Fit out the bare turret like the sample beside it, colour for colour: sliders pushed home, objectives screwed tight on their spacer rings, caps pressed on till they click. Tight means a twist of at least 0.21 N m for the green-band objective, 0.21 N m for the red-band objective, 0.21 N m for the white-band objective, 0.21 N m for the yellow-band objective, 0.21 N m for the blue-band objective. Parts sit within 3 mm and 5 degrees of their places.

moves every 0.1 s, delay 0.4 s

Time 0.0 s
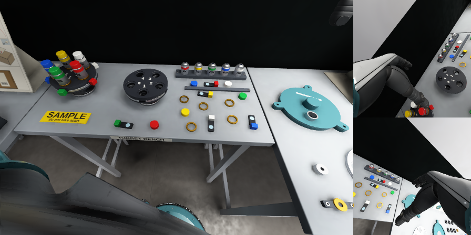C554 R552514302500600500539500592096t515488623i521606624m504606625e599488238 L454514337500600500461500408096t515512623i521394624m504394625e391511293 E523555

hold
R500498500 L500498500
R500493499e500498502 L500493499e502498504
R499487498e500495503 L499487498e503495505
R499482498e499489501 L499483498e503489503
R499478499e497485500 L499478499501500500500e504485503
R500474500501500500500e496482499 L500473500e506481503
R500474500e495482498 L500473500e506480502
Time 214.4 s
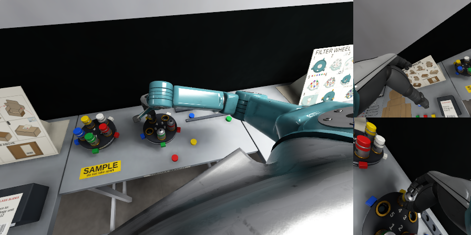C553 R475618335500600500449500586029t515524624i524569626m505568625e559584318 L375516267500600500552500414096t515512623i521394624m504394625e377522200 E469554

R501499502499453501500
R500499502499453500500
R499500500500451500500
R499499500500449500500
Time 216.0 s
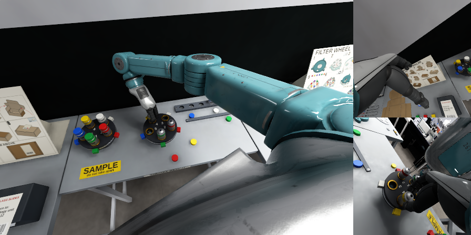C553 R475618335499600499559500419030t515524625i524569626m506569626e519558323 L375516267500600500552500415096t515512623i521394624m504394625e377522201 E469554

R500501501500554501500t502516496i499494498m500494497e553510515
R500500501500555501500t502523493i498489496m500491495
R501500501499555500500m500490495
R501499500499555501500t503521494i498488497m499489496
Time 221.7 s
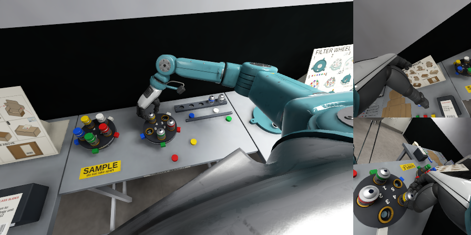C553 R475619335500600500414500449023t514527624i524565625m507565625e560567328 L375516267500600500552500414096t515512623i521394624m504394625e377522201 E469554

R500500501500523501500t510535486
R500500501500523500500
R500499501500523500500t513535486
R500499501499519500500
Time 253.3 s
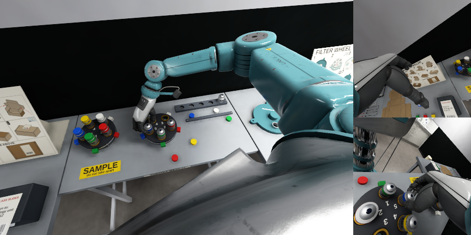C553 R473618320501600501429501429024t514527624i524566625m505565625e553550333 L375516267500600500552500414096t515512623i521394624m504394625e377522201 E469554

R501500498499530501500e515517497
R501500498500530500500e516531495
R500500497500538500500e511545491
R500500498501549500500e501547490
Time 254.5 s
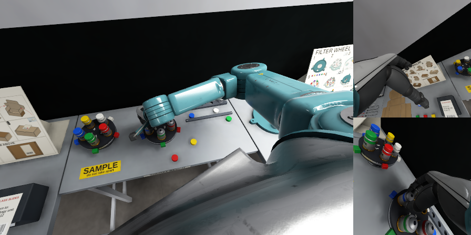C553 R473619320500600499452500588025t514526624i524566625m505565625e555568328 L375516267500600500552500415096t515512623i521394624m504394625e377522201 E469554

R500499500500448500500t501495500i500505500m500505500
R501500499499446500500m501504500
R501500499499450500500t501498500m501503500e516471505
R500499500499457501500
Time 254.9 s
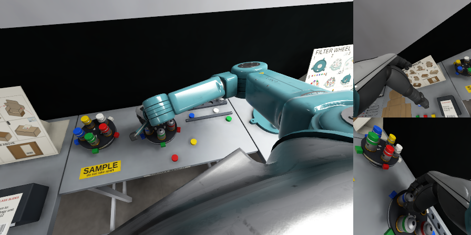C553 R473618320501600500436500577029t514524624i524569626m505568625e555567328 L375516267500600500552500414096t515512623i521394624m504394625e377522201 E469554

R499499501499462501500
R499500502499463500500
R499499502500463500500
R499499500500463500500e482498503
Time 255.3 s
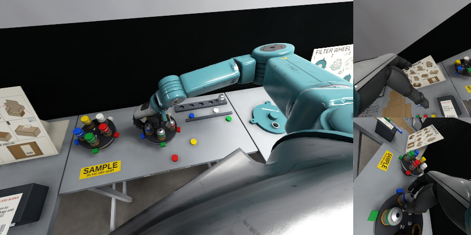C553 R473618320502600500402501520038t515520624i524573626m506573626e566556331 L375516267500600500552500414096t515512623i521394624m504394625e376522201 E469554

R500500499500458500500
R500500499499451500500
R500500499499447500500e457508498
R499500499500446500500
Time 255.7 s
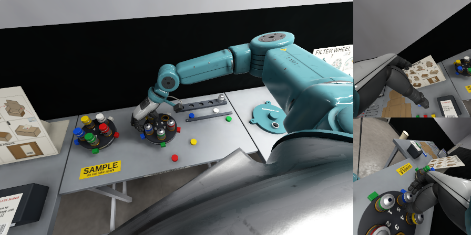C553 R473618320501600501409501459038t515520624i524573626m506573626e563550332 L375516267500600500552500415096t515512623i521394624m504394625e377522200 E469554

R499500499500446500500
R500501499500446499500e448498490
R500500500501446499500
R500500501501447499500t500503500i500498500m500498500
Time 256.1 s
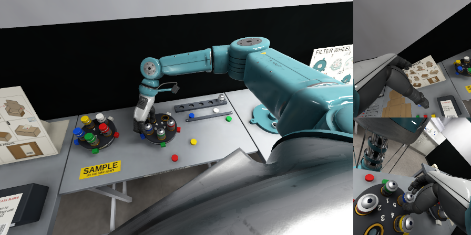C553 R473618320500600500459500409038t515520624i524573626m506573626e550553332 L375516267500600500552500414096t515512623i521394624m504394625e377522200 E469554

R500502500501453499500t500506500i500494500m500495500
R501503500501463499500m500494500e475495489
R501503501501485499500t500505500i500494500m500494500
R500501501501508500500t500499500i500494500m500494500
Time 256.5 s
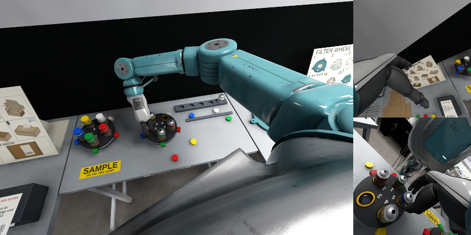C553 R473617320499600499537500407038t515520624i524573626m506573626e529552328 L375516267500600500552500415096t515512623i521394624m504394625e377522201 E469554

R500501500501524500500t500501500i500499500m500499500
R500501500501533500500t501508498i499497499m500497498
R500501501500532500500t502517496i499494498m500494497
R500500501500526500500t502522494i498490497m500490496e520500508
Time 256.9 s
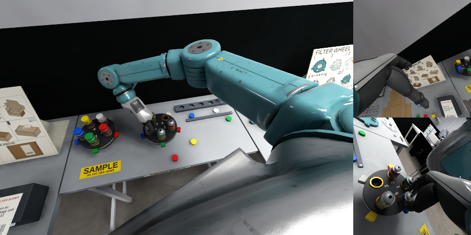C553 R473618320500600500569499427028t515525625i524567626m506567626e518551324 L375516267500600500552500415096t515512623i521394624m504394625e377522201 E469554

R500499500500515500500
Rt503521494i498489497m499489496
hold
Ri499489497
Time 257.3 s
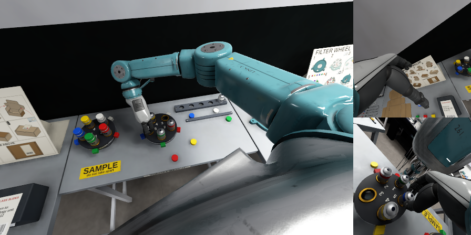C553 R473619320500600500536500407025t515526624i524566626m506566625e526553327 L375516267500600500552500414096t515512623i521394624m504394625e377522200 E469554

R500500500500501500500t503523493i499488497m500489496
R500500500500508500500t504533487i498483494m500484493
R500500500500517500500t505535486i497482494m500483493
R501500500500522501500t505536485m499482492
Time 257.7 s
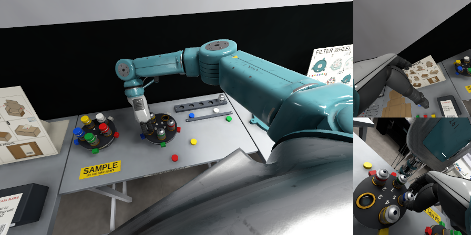C553 R473618320501600500523500403024t515526624i524566625m506566625e529553328 L375516267500600500552500415096t515512623i521394624m504394625e377522201 E469554

R501499500500523501500
R500500500500522500500
R500500500500522500500e520497504
R500499500500523500500
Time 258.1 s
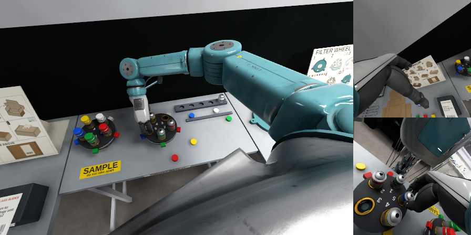C553 R473618320501600500507500400023t515527624i524565625m507565625e532553329 L375516267500600500552500414096t515512623i521394624m504394625e377522201 E469554

R500500500500523500500
R500500500500523501500
R500499500500522501500
R500499500500522500500
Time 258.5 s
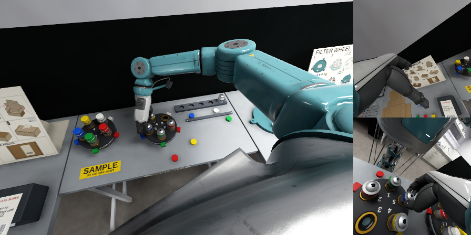C553 R473619320500600501473501404023t515527624i524565625m506565625e541554331 L375516267500600500552500414096t515512623i521394624m504394625e377522201 E469554

R500500500500523500500e519495501
R500499500500523501500
R500499500500523501500
R500499500499523500500e514491501
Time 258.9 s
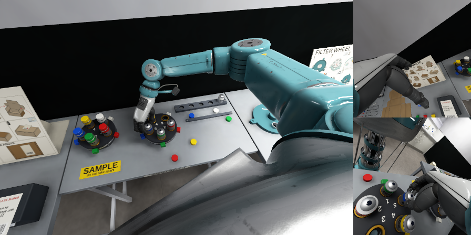C553 R473619320500600501443501418023t514527624i524565625m506565625e551553332 L375516267500600500552500414096t515512623i521394624m504394625e376522200 E469554

R500499500500523500500t509535485i497482493
R500500500500523500500
R500500501500523500500t512536485
R500500501500523500500
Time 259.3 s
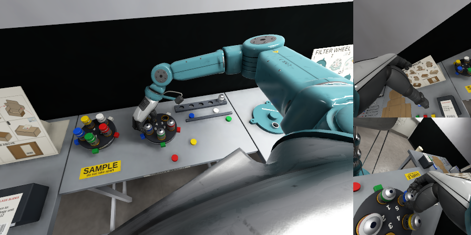C553 R473619320500600501419500442023t512527624i524565625m506566625e558551333 L375516267500600500552500414096t515512623i521394624m504394625e376522200 E469554

R500500501500523500500
R500499500500519500500
R500499501500513500500t515536485m499481492
R500500500500499500500
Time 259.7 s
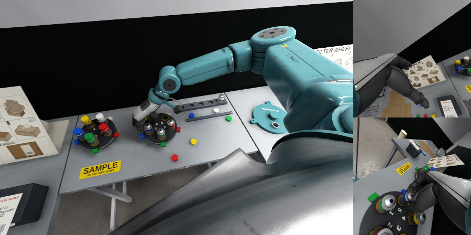C553 R473618320500600501404501471022t510528624i526564625m507566625e563547333 L375516267500600500552500414096t515512623i521394624m504394625e377522201 E469554

Rt518536485i495483494
hold
hold
Rt517536484i496481493
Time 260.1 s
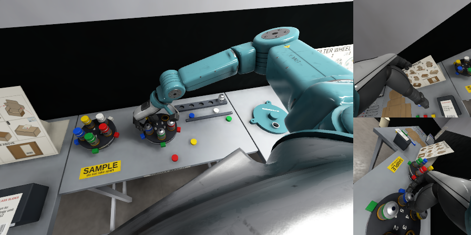C553 R473618320500600501400500492022t508528624i526564625m507566625e565548333 L375516267500600500552500414096t515512623i521394624m504394625e377522201 E469554

Rt515532487i497484494m498484493
Rt507514497i499493498m499493498
R500499499t499500500i500501500m501500500
Rt500499500m501501500
R501498499t501501500m501500500
R501491499t501501500m500500499
R501482500t501498500i500502500m500502500
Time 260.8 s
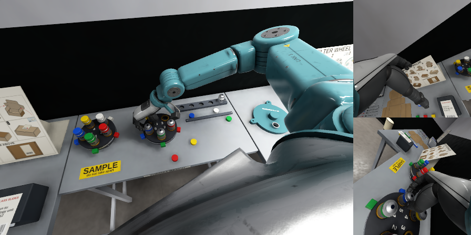C553 R473618320500600501401500487023t510527624i525565625m506566626e564547333 L375516267500600500552500415096t515512623i521394624m504394625e377522200 E469554

R507472505t503492500i500509500m500508499
R516467511t504492500i499508500m499507500
R528472519500501500500t504495500
R539482525t503499500
